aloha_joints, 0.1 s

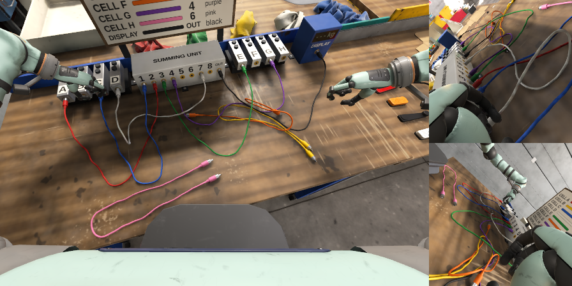R joints 38 88 -41 97 164 -73 -62, 431 -320 143, 4 29 -96, 14 94 30, 14, tips 14 21 91, 14 58 92, 5 36 62. L joints 37 61 -17 76 130 -102 -34, 497 374 79, -3 0 -100, -27 96 1, 13, tips 14 -21 91, 14 -57 91, 5 -36 61. Torso joints 269. Base. Head 0 57. Camera 112 0 526, 45 0 -89, 0 -100 0
[0.647, 1.064, -0.300, 1.333, 2.266, -1.779, -0.596, 0.16, 0.014, -0.021, 0.091, 0.014, -0.057, 0.091, 0.005, -0.036, 0.061, 0.670, 1.528, -0.715, 1.685, 2.867, -1.277, -1.077, 0.17, 0.014, 0.021, 0.091, 0.014, 0.058, 0.092, 0.005, 0.036, 0.062, 0.269, 0.000, 0.000, 0.000, 0.002, 1.000]

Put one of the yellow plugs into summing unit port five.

[0.571, 1.118, -0.257, 1.468, 2.278, -1.738, -0.568, 0.16, 0.014, -0.021, 0.091, 0.014, -0.057, 0.091, 0.005, -0.036, 0.061, 0.672, 1.525, -0.717, 1.682, 2.865, -1.279, -1.075, 0.17, 0.014, 0.021, 0.091, 0.014, 0.058, 0.092, 0.005, 0.037, 0.061, 0.269, 0.000, 0.000, 0.000, 0.002, 0.999]
